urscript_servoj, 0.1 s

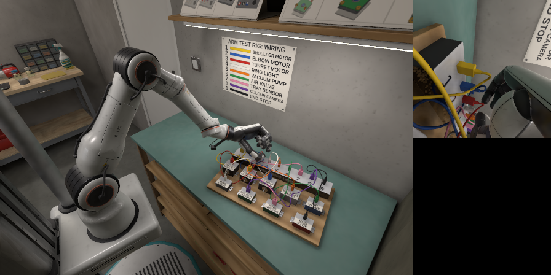R joints -12 33 114 -136 56 65, 726 -64 95, 28 -84 -47, 95 30 3, 11, tips 24 44 154, 25 89 157, 9 62 110, -14 58 93, -30 56 84. Torso joints 579. Base. Camera 162 -526 731, 39 70 -60, 85 -53 -7
servoj([-0.2107, 0.5821, 1.9966, -2.3668, 0.9837, 1.1317])
rq_move(235)
set_thumb([0.024, 0.044, 0.154])
set_index([0.025, 0.089, 0.157])
set_middle([0.009, 0.062, 0.110])
set_ring([-0.014, 0.058, 0.093])
set_little([-0.030, 0.056, 0.084])
set_torso([0.579])
set_base([0.000, 0.000, 0.0000])

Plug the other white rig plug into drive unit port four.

servoj([-0.2260, 0.5119, 2.0054, -2.2898, 0.9583, 1.0579])
rq_move(236)
set_thumb([0.024, 0.044, 0.155])
set_index([0.025, 0.089, 0.156])
set_middle([0.009, 0.062, 0.107])
set_ring([-0.014, 0.057, 0.093])
set_little([-0.030, 0.055, 0.084])
set_base([0.000, 0.000, -0.0001])
